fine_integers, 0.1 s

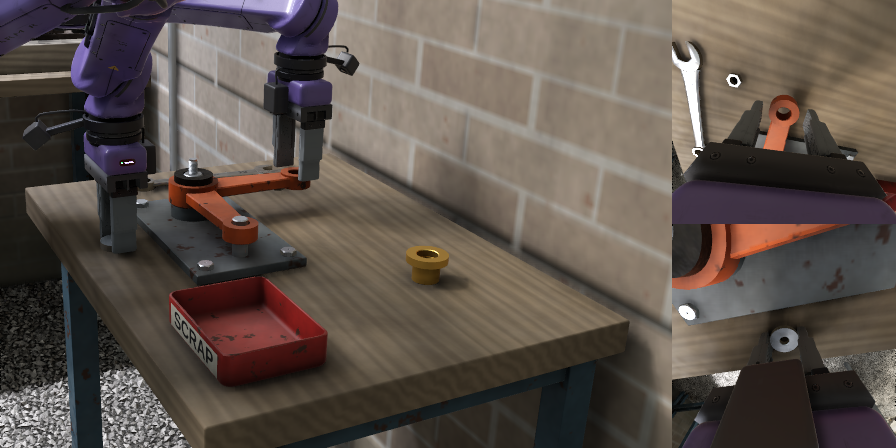R 345 -72 14, 0 0 -100, 7 -100 0, 38. L 607 -13 64, 0 1 -100, 12 -99 -1, 58. Base. Camera 103 -1148 450, 42 84 -35, 90 -43 5
34512,-7226,1414,-31369,-1044,-23,3838,60667,-1310,6391,-31299,-1874,51,5809,0,0,0

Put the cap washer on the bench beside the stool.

34551,-7127,1401,-31394,-1062,-12,41,60676,-1382,4347,-31347,-1103,59,5809,2,0,2
